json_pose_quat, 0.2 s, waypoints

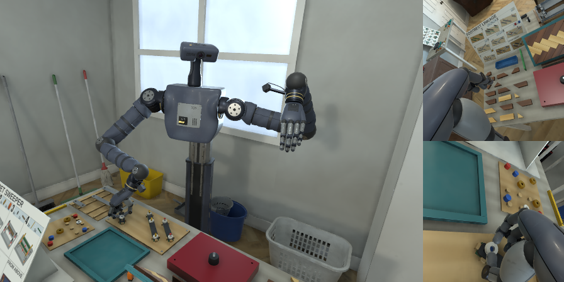R 438 -186 33, -5 5 -100, 67 -74 -7, 7, tips 18 31 106, 18 61 108, 7 44 64, -10 42 58, -22 42 52. L 408 454 470, 0 0 -100, -100 0 0, 96, tips 15 12 123, 21 -106 124, 4 -106 125, -13 -107 122, -28 -104 102. Base. Camera 1260 415 718, -92 -24 -30, -27 96 6
{"right": {"position": [0.438, -0.186, 0.033], "rotation": [0.032, -0.932, -0.362, 0.014], "gripper": 0.007, "thumb": [0.018, 0.031, 0.106], "index": [0.018, 0.061, 0.108], "middle": [0.007, 0.044, 0.064], "ring": [-0.010, 0.042, 0.058], "little": [-0.022, 0.042, 0.052]}, "left": {"position": [0.408, 0.454, 0.470], "rotation": [0.000, 0.707, -0.707, 0.000], "gripper": 0.096, "thumb": [0.015, 0.012, 0.123], "index": [0.021, -0.106, 0.124], "middle": [0.004, -0.106, 0.125], "ring": [-0.013, -0.107, 0.122], "little": [-0.028, -0.104, 0.102]}, "base": [0.000, 0.000, 0.000]}

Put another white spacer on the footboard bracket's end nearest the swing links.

{"right": {"position": [0.438, -0.185, 0.026], "rotation": [0.030, -0.932, -0.361, 0.014], "gripper": 0.002, "thumb": [0.018, 0.033, 0.105], "index": [0.018, 0.058, 0.106], "middle": [0.007, 0.044, 0.065], "little": [-0.021, 0.041, 0.053]}}
